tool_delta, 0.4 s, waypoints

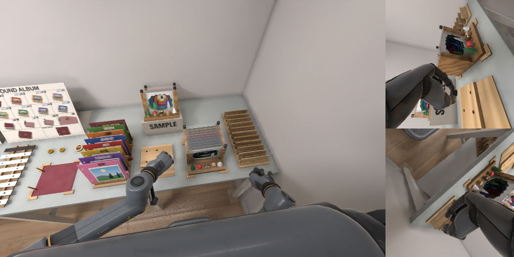R 323 670 225, 64 40 65, -71 63 31, 15, tips 16 31 123, 25 63 124, 6 62 124, -13 40 66. L -137 672 291, -25 77 59, -80 18 -58, 2, tips 16 -34 123, 25 -60 124, 6 -44 68, -13 -40 61. Base. Head -8 55. Camera 777, 0 82 57, 100 0 0

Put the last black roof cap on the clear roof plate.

R501499500500500500500t500500500i500500500m500500500r500500500 L492441451480494476498t502490497i499509497m500500496r500499496 B500500500
